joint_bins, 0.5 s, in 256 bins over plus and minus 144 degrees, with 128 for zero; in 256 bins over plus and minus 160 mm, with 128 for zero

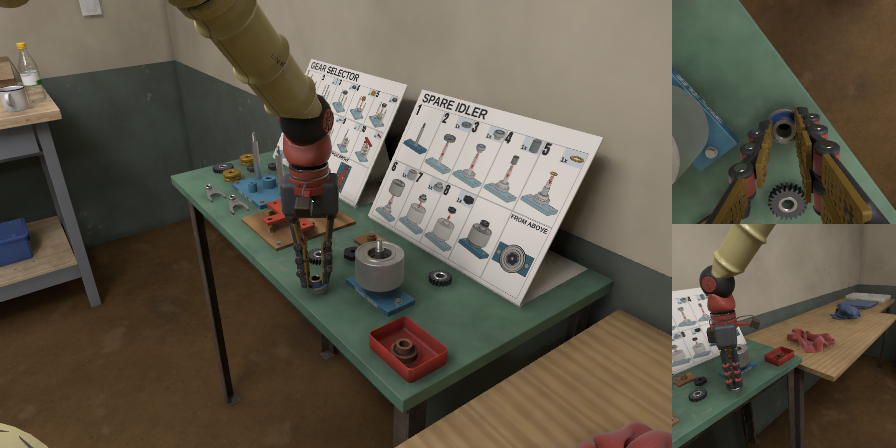R joints -6 33 30 74 0 43 -26, 685 67 39, -1 0 -100, -54 84 0, 22. Torso joints 264. Camera 67 -419 548, 72 51 -47, 56 -83 -3

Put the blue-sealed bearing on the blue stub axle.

128 124 126 129 128 133 113 27 128
